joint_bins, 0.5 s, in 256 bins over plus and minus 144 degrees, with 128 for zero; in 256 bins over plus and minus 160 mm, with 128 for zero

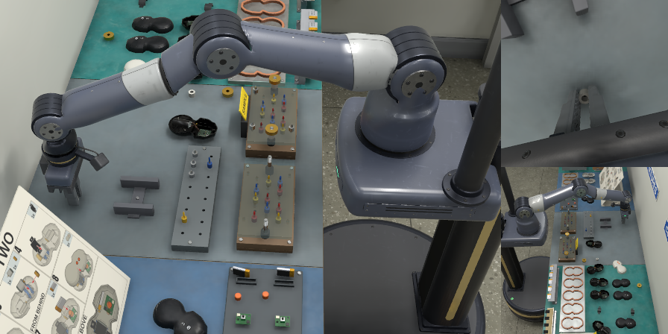R joints -11 81 27 0 72 13, 715 132 815, 0 0 -100, 2 100 0, 14. Torso joints 528. Base. Camera 313 1020 1902, 3 -67 -74, -100 -5 0

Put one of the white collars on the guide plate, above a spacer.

128 123 131 128 130 128 1 128 128 128 128
